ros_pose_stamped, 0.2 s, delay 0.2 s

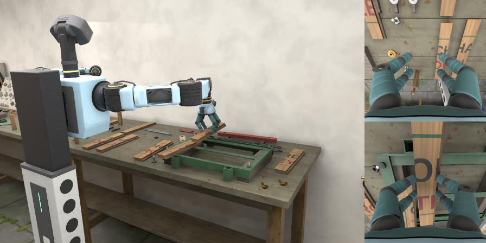R 512 -381 938, 3 -7 -100, 1 -100 7, 34, tips 19 -22 130, 19 28 131, -19 28 130, -19 -23 130. L 431 295 994, 0 0 -100, 0 -100 0, 51, tips 19 33 131, 19 -34 131, -19 -34 131, -19 34 131. Base. Camera -733 -1077 1357, 80 54 -25, 55 -83 -4
right_pose: {position: {x: 0.5120, y: -0.3810, z: 0.9378}, orientation: {x: 0.999, y: 0.004, z: 0.016, w: 0.036}}
right_gripper: {position: 0.0341}
right_thumb: {thumb_x: 0.0186, thumb_y: -0.0224, thumb_z: 0.1302}
right_index: {index_x: 0.0186, index_y: 0.0279, index_z: 0.1305}
right_middle: {middle_x: -0.0186, middle_y: 0.0277, middle_z: 0.1305}
right_ring: {ring_x: -0.0186, ring_y: -0.0226, ring_z: 0.1304}
left_pose: {position: {x: 0.4314, y: 0.2949, z: 0.9937}, orientation: {x: 1.000, y: 0.000, z: -0.001, w: 0.000}}
left_gripper: {position: 0.0510}
left_thumb: {thumb_x: 0.0186, thumb_y: 0.0335, thumb_z: 0.1310}
left_index: {index_x: 0.0186, index_y: -0.0337, index_z: 0.1308}
left_middle: {middle_x: -0.0186, middle_y: -0.0337, middle_z: 0.1308}
left_ring: {ring_x: -0.0186, ring_y: 0.0338, ring_z: 0.1308}
base: {forward: 0.0000, left: 0.0000, turn_left: 0.000}

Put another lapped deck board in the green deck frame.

right_pose: {position: {x: 0.5016, y: -0.3809, z: 0.9347}, orientation: {x: 0.999, y: 0.004, z: 0.016, w: 0.036}}
right_gripper: {position: 0.0197}
right_thumb: {thumb_x: 0.0186, thumb_y: -0.0091, thumb_z: 0.1256}
right_index: {index_x: 0.0186, index_y: 0.0076, index_z: 0.1244}
right_middle: {middle_x: -0.0186, middle_y: 0.0055, middle_z: 0.1234}
right_ring: {ring_x: -0.0186, ring_y: -0.0002, ring_z: 0.1217}
left_gripper: {position: 0.0514}
left_thumb: {thumb_x: 0.0186, thumb_y: 0.0337, thumb_z: 0.1310}
left_index: {index_x: 0.0186, index_y: -0.0340, index_z: 0.1308}
left_middle: {middle_x: -0.0186, middle_y: -0.0340, middle_z: 0.1308}
left_ring: {ring_x: -0.0186, ring_y: 0.0340, ring_z: 0.1308}
base: {forward: 0.0000, left: 0.0001, turn_left: 0.000}
